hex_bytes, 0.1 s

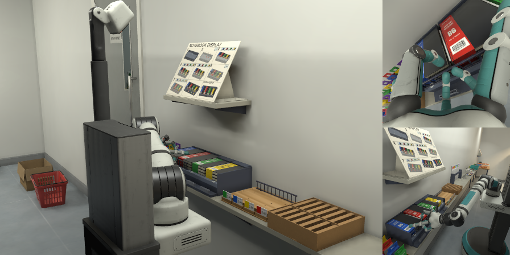R -90 533 2020, 78 37 50, -32 93 -20, 23, tips 0 -20 132, 111 -36 131, 11 16 132, -11 16 132, -113 -36 129. Base. Camera 637, 0 19 98, 100 2 0

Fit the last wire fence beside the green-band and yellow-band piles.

7F980579B800800800D93800800800800800800800800800800800800800800800800800800
